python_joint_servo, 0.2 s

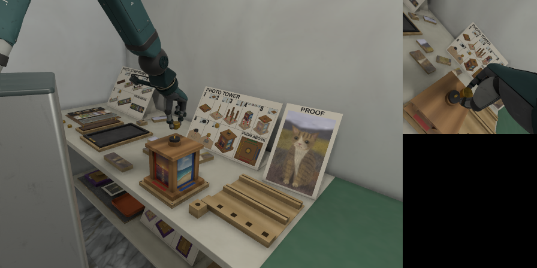R joints 62 18 125 0 0, 305 -428 244, -1 1 -100, 47 -88 -1, 13, tips 15 27 124, 15 65 125, 6 45 63. Torso joints 775. Base. Camera -406 -129 535, 80 -45 -39, -47 -88 5
arm.servo_j([1.082, 0.314, 2.190, 0.001, -0.004])
arm.gripper.move(0.013)
arm.move_thumb(0.015, 0.027, 0.124)
arm.move_index(0.015, 0.065, 0.125)
arm.move_middle(0.006, 0.045, 0.063)
torso.move(0.775)
base.move(0.000, 0.000, 0.000)

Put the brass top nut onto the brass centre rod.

arm.servo_j([1.071, 0.312, 2.189, -0.005, 0.000])
arm.gripper.move(0.000)
arm.move_thumb(0.016, 0.037, 0.122)
arm.move_index(0.016, 0.055, 0.122)
